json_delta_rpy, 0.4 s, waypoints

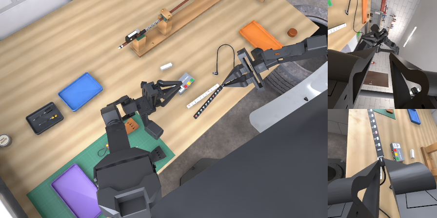R 375 -14 91, 24 72 -65, 81 23 54, 8. L 415 168 174, -10 -99 1, -3 1 100, 28. Camera 189 426 841, 26 -26 -93, -53 -84 9

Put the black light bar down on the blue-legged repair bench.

{"right": {"position": {"x": -12.8, "y": -1.5, "z": -27.1}, "rotation": {"roll": -6.4, "pitch": 17.9, "yaw": -9.7}, "grip": 0.00}, "left": {"position": {"x": 0.1, "y": -0.1, "z": 0.0}}}
